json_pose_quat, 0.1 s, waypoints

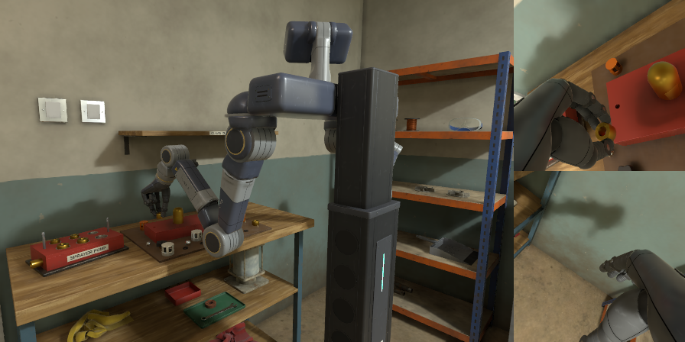R 231 -663 114, 0 0 -100, 100 0 0, 96, tips 15 -12 123, 21 106 124, 4 106 125, -13 107 122, -28 104 102. L 496 269 116, 0 0 -100, -98 -20 0, 17, tips 14 -30 125, 24 -62 126, 6 -62 125, -10 -43 56, -22 -42 51. Base. Camera -487 698 398, 74 -66 -13, -67 -74 0
{"right": {"position": [0.231, -0.663, 0.114], "rotation": [0.001, -0.707, -0.707, 0.000], "gripper": 0.096, "thumb": [0.015, -0.012, 0.123], "index": [0.021, 0.106, 0.124], "middle": [0.004, 0.106, 0.125], "ring": [-0.013, 0.107, 0.122], "little": [-0.028, 0.104, 0.102]}, "left": {"position": [0.496, 0.269, 0.116], "rotation": [0.001, 0.774, -0.633, 0.001], "gripper": 0.017, "thumb": [0.014, -0.030, 0.125], "index": [0.024, -0.062, 0.126], "middle": [0.006, -0.062, 0.125], "ring": [-0.010, -0.043, 0.056], "little": [-0.022, -0.042, 0.051]}, "base": [0.000, 0.000, 0.000]}

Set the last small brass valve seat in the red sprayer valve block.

{"right": {"position": [0.232, -0.663, 0.113], "rotation": [0.001, -0.707, -0.707, 0.001]}, "left": {"position": [0.499, 0.301, 0.116], "rotation": [-0.002, 0.761, -0.649, -0.001], "gripper": 0.003, "thumb": [0.016, -0.044, 0.121], "index": [0.023, -0.055, 0.124], "middle": [0.006, -0.057, 0.123], "little": [-0.021, -0.041, 0.051]}}
